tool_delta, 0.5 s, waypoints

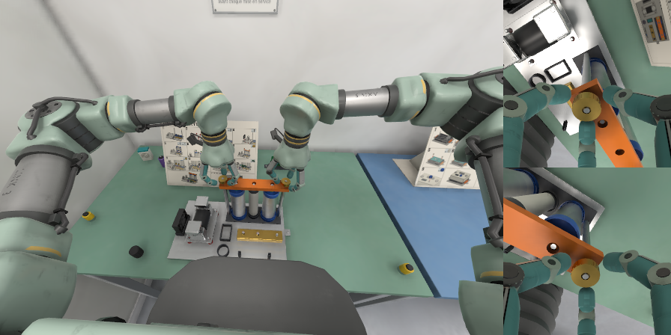R 107 398 330, 0 100 0, 100 0 -4, 37, tips 0 -26 146, 23 13 146, -24 13 147. L -90 400 341, 0 100 0, 1 0 100, 37, tips 0 26 146, 23 -13 146, -23 -13 146. Base. Camera 1491, 0 72 70, 100 0 0

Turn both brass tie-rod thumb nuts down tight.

R500500500500500354490t500504501i493497501m505498500 L500500499500500355487t500492500i493504500m504502500 B500500500
